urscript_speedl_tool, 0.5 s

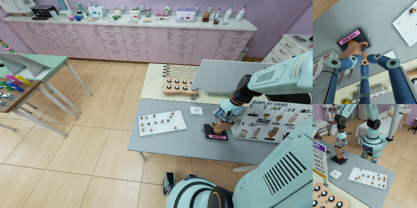R 377 539 301, 0 100 -1, -41 1 91, 12, tips 0 -15 145, 12 7 146, -12 6 146. Base. Camera 763, 0 81 59, 100 0 0

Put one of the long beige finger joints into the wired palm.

speedl(in_tool([0.000, 0.002, 0.075, 0.01, 0.02, 0.02]), a=5)
rq_move(255)
set_thumb([0.000, 0.000, 0.000])
set_index([0.000, 0.000, 0.000])
set_middle([0.000, 0.000, 0.000])
set_base([0.000, 0.000, 0.000])
